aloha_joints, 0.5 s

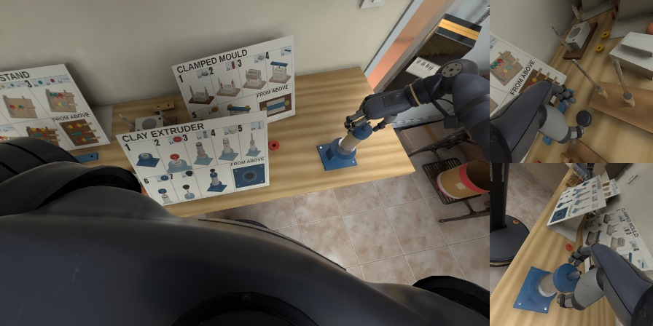R joints 57 40 -63 68 103 -82 -89, 538 -223 205, 0 1 -100, -31 95 1, 65, tips 15 7 124, 23 87 125, 6 87 125, -10 40 66, -21 40 60. L joints -40 38 52 59 97 -65 -89, 133 678 70, 0 0 -100, -99 16 0, 45, tips 15 -17 125, 23 -77 126, 6 -77 125, -10 -40 66, -22 -39 59. Torso joints 894. Base. Head 18 68. Camera 104 18 760, 36 12 -93, 31 -95 0
[-0.692, 0.671, 0.910, 1.022, 1.699, -1.139, -1.555, 0.47, 0.015, -0.017, 0.125, 0.023, -0.077, 0.126, 0.006, -0.077, 0.125, -0.010, -0.040, 0.066, -0.022, -0.039, 0.059, 0.992, 0.703, -1.108, 1.193, 1.806, -1.432, -1.559, 0.68, 0.015, 0.007, 0.124, 0.023, 0.087, 0.125, 0.006, 0.087, 0.125, -0.010, 0.040, 0.066, -0.021, 0.040, 0.060, 0.894, 0.000, 0.000, 0.000, 0.315, 1.187]

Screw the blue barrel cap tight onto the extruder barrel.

[-0.693, 0.670, 0.910, 1.025, 1.699, -1.138, -1.554, 0.47, 0.015, -0.017, 0.125, 0.023, -0.077, 0.125, 0.006, -0.077, 0.126, -0.010, -0.041, 0.066, -0.021, -0.039, 0.059, 0.992, 0.705, -1.107, 1.194, 1.806, -1.431, -1.559, 0.54, 0.015, 0.015, 0.124, 0.023, 0.080, 0.125, 0.006, 0.080, 0.125, -0.010, 0.040, 0.065, -0.021, 0.040, 0.059, 0.894, 0.000, 0.000, 0.000, 0.315, 1.187]
